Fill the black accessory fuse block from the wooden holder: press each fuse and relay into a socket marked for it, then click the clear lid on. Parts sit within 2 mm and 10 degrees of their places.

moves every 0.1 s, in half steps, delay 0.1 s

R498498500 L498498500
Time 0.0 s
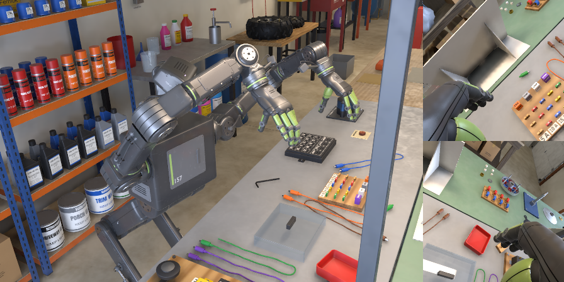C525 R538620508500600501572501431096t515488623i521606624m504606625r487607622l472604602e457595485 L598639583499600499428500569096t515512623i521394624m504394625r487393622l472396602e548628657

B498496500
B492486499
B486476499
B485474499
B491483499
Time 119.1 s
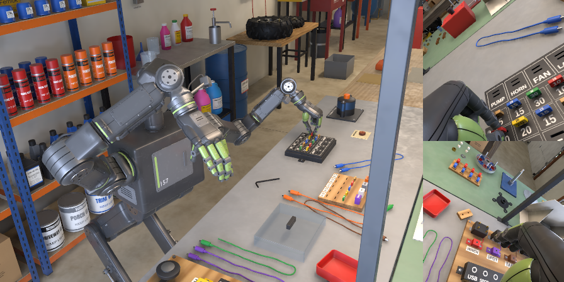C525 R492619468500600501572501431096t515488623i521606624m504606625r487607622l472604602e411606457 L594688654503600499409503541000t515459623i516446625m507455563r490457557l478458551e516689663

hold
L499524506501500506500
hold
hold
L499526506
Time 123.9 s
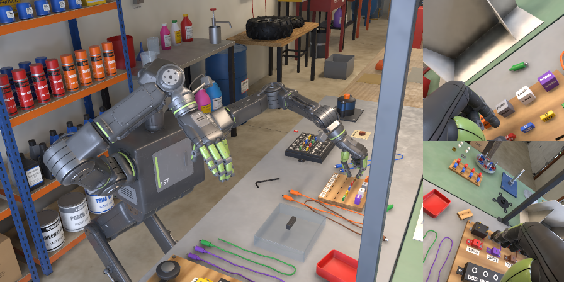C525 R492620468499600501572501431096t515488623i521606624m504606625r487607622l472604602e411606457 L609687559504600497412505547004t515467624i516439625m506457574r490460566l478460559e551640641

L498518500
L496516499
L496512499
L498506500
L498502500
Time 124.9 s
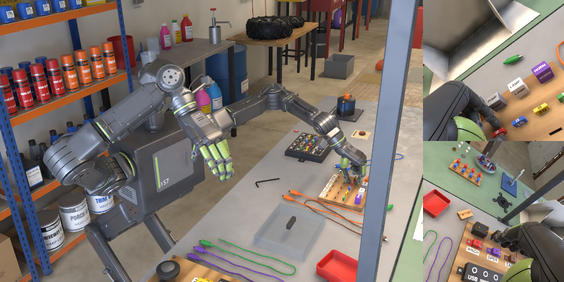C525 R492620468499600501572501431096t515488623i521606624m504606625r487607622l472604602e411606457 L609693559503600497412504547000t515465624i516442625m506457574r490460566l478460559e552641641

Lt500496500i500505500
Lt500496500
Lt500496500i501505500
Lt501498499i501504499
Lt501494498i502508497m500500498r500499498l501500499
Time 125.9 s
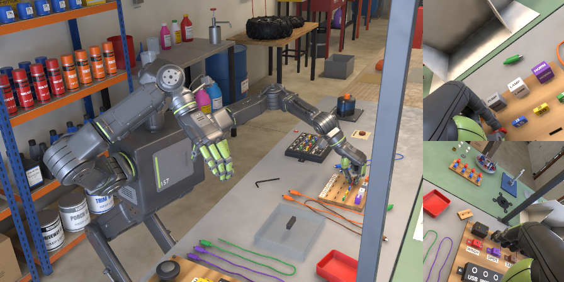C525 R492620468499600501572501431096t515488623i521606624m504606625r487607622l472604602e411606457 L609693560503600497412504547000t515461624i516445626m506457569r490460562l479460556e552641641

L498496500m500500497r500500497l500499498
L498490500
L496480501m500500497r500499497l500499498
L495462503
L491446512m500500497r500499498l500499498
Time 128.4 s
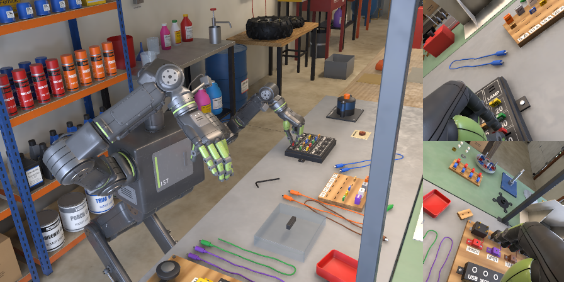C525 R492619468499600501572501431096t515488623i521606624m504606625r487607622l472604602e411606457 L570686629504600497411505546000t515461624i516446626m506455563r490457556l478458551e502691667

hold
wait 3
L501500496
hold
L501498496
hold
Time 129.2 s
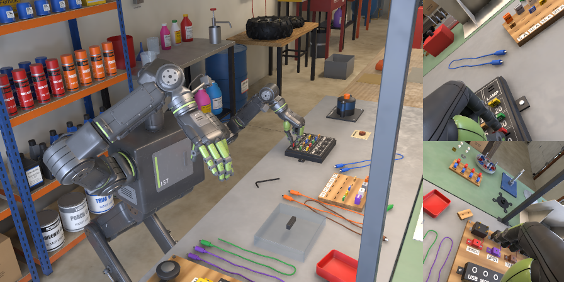C525 R492619468500600501572501431096t515488623i521606624m504606625r487607622l472604602e411606457 L571686628504600498411505546000t515461624i516446626m506455563r490457556l478458551e502691667

hold
L498500500499498496500
L496502499496496493500
L498502500495496495500
L498502500
L500504498
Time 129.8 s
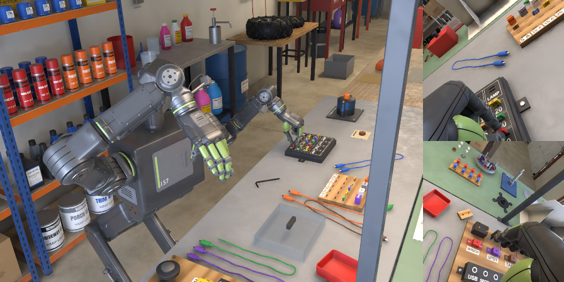C525 R492619468500600501572501431096t515488623i521606624m504606625r487607622l472604602e411606457 L570687628507600495410509544000t515461624i516446626m506455563r490457556l478458551e500694666

L500506498
hold
hold
hold
L498506500503500505500t503482493i503518492m500500501r500501501l501500501
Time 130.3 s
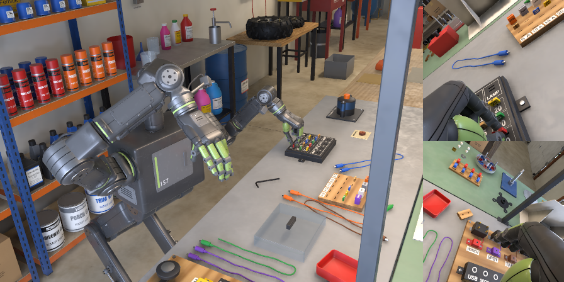C525 R492619468500600501572501431096t515488623i521606624m504606625r487607622l472604602e411606457 L571687628508600495410509544000t515461624i516446626m506455563r490457556l478458551e500694666

L498508501504500509500t505471486i506529485
L498510501504500509500t506467483i507533481
L498512501504500507500t505468483
L498516501m500500499r500499499l500500499
L497518503503500505500
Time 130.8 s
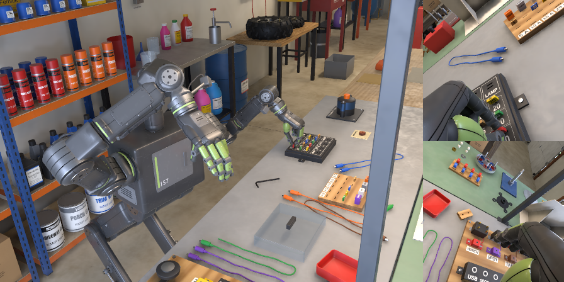C525 R492619468500600501572501431096t515488623i521606624m504606625r487607622l472604602e411606457 L570688629503600498410504544000t515459624i516446625m506455564r490458557l478458552e501692667

L497520503
L497524503
L497522503501500504500
hold
hold
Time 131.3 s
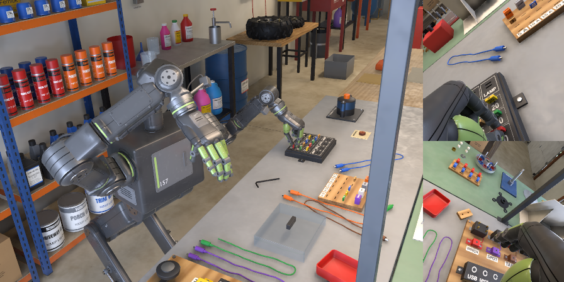C525 R492619468500600501572501431096t515488623i521606624m504606625r487607622l472604602e411606457 L570689629503600498410504544000t515459623i516445626m506455563r490457556l478458551e501693667

L500514502500500502500t502484493i503518492
L502506499500500500500t499500500i500501500
L502502499500500500500t500502500i500498500
L500500498500500500500t500504500i499496500
L500498498t500505500i499495499m500500502r500501502l500501501
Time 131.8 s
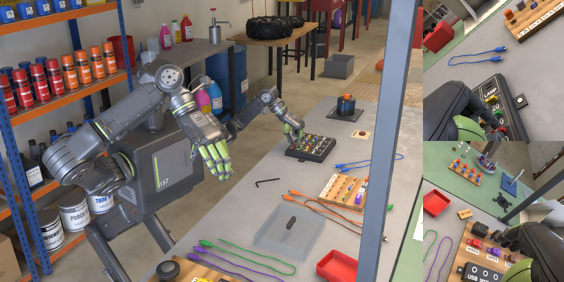C525 R492619468500600501572501431096t515488623i521606624m504606625r487607622l472604602e411606457 L571689629503600497410504544000t515461624i516443626m506455563r490457556l478458551e501693667

L499494498t500506500i499495499m500501505r500504504l501503503
L499488498i500497500m500501504r500501505l501502505
L499482496t501502501m500501507r500501503
L499474496m500499504r500499505l500500502
L499466498m500499504l500499503
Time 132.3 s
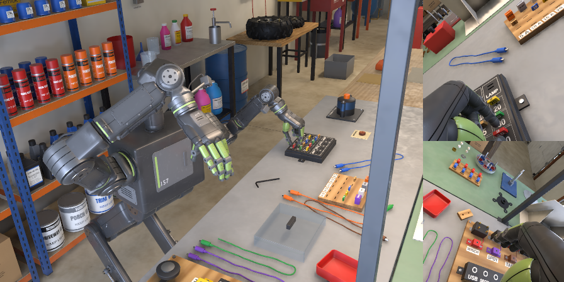C525 R492619468500600501572501431096t515488623i521606624m504606625r487607622l472604602e411606457 L571686628504600497410504544005t515467624i516438625m507457570r490459561l479461555e503691667

L500464500m500500502
L500466498m500501503r500500502l500500503
L499478498m500500502
Lr500501501
Lm500500501r500501501l501500501
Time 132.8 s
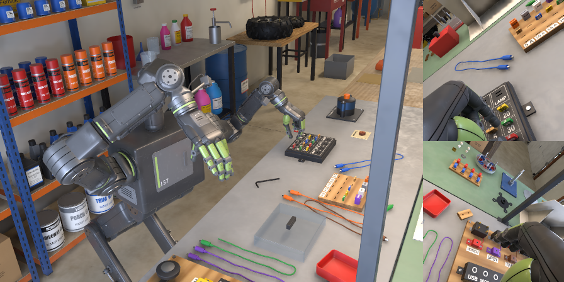C525 R492619468500600501572501431096t515488623i521606624m504606625r487607622l472604602e411606457 L571679628504600497410504544004t515467625i516439625m507457574r490459565l478461559e507688668

hold
L500498498
Lt500505501i499494502
Lt499518502i498479502
Lt499533501i499465500
Lt500538498i500464497
Lt501528496i501476496
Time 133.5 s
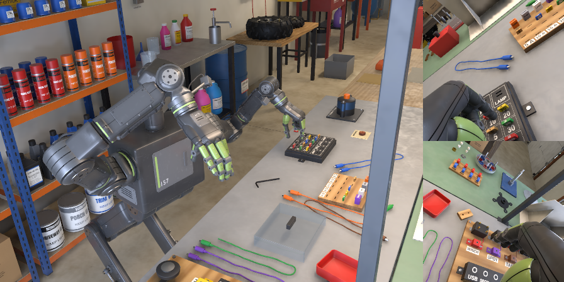C525 R492619468500600501572501431096t515488623i521606624m504606625r487607622l472604602e411606457 L571679628503600497410504544042t514491627i514411628m507457575r490460566l479461560e507688668

hold
hold
hold
L500488500t500491501i500505501
L502480509t500484500i500511502
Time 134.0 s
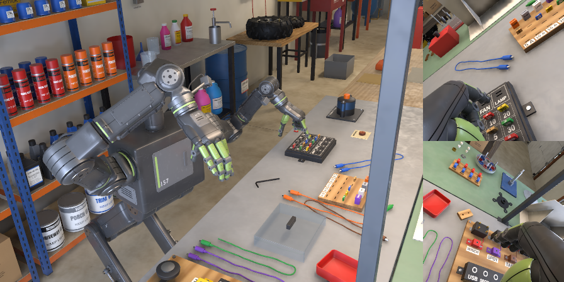C525 R492619468500600501572501431096t515488623i521606624m504606625r487607622l472604602e411606457 L571679628503600497410504544071t515511623i515395624m507457575r490460566l479461560e508688668

L507484532t500484496i500515500
L514490561502502500500t500487490i500513495
L518494587501504502500t500488484i500512488
L523496600501504502500t501489487i501512484e494486507
L524498605504504501500t501487492i501510488
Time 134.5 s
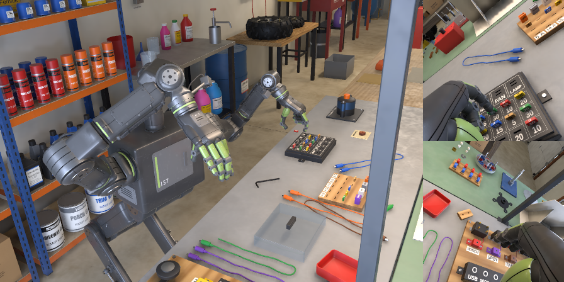C525 R492619468500600501572501431096t515488623i521606624m504606625r487607622l472604602e411606457 L574676644502600497411503545035t516487612i515417617m507457575r490460566l479461560e508686669

L524500606504504501500t501490497i501510494
L522508606t500495499i501508498
L523518602504502501500
L523538594504504501500
L520556581
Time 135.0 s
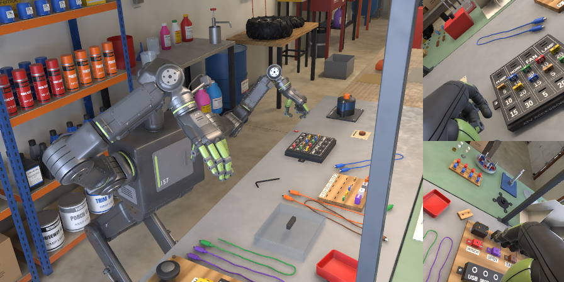C525 R492619468500600501572501431096t515488623i521606624m504606625r487607622l472604602e411606457 L581679673501600499412501548018t517477606i517431607m507457575r490460566l479461560e509681670

L513564550t500501500
L507562524t501497499i501505499m500500498r500500499l500500499
L502544507t500498500i500500501m499500500r499500500l500501500
L500524498502500500500t501494498i501506498m500500499r500500499l500500499
Lt500500501i499497500m500500501r500500501l500500501
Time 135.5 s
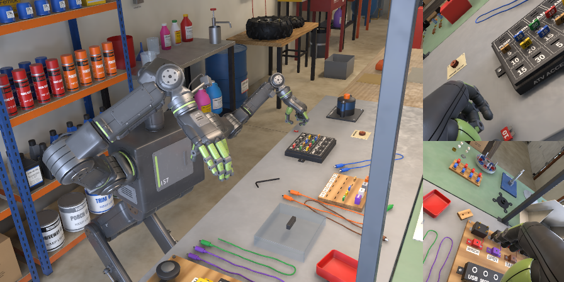C525 R492619468500600501572501431096t515488623i521606624m504606625r487607622l472604602e411606457 L583694683501600500413501549015t517475606i517433608m506457574r490460566l479461559e507684669

L500500498
hold
Lt500501500i500499501
L501500496
L501510496500496500500
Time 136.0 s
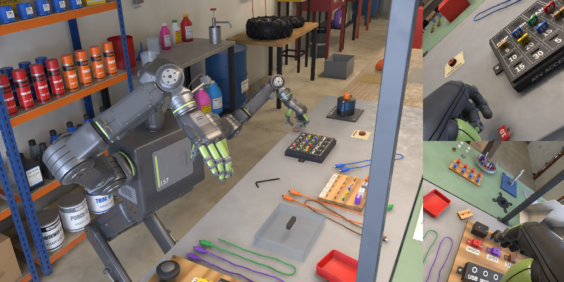C525 R492619468500600501572501431096t515488623i521606624m504606625r487607622l472604602e411606457 L583695683500600500413500549016t517475606i517431608m506457574r490460567l478461560e507684669

L500520498500492500500
L500524498500490500500
L500524498500490500500
L500514498
L500504498e495498503
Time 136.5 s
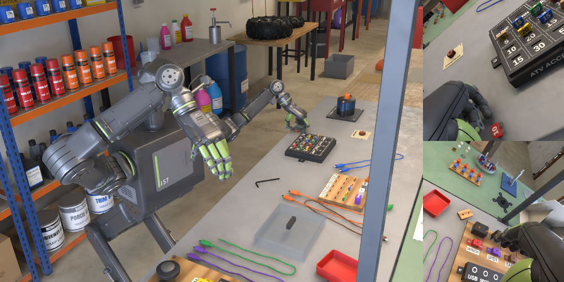C525 R492619468500600501572501431096t515488623i521606624m504606625r487607622l472604602e411606457 L583701683500600500409500542016t517475606i517431608m506457574r490460567l478461560e505688668

hold
hold
hold
L500500498
L500502498
L499506498
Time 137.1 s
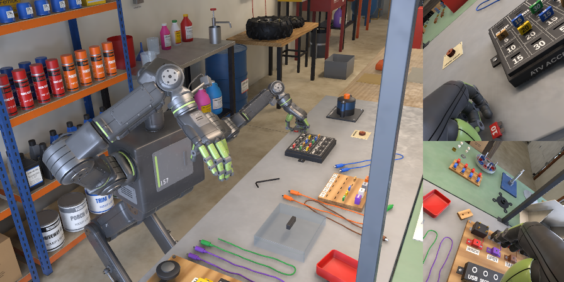C525 R492619468500600501572501431096t515488623i521606624m504606625r487607622l472604602e411606457 L584701683501600500409500542016t517475606i517431607m506457574r490460567l478461560e504688668

L499508498
L500498498
hold
L500498498
L499498498
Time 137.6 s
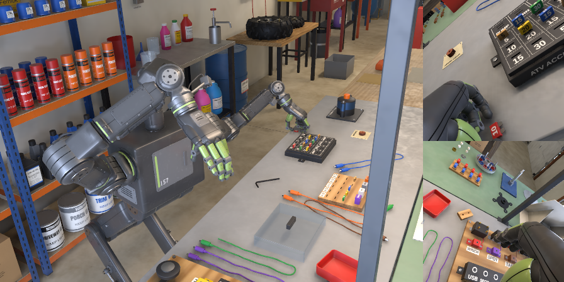C525 R492619469500600501572501431096t515488623i521606624m504606625r487607622l472604602e411606457 L584701683500600500409500542016t517475606i517431607m506457574r490460567l478461560e504688668

Li499499501
hold
L497498497
L495500497
L493500496t500495500i500505500
Li501505500
Li501505500
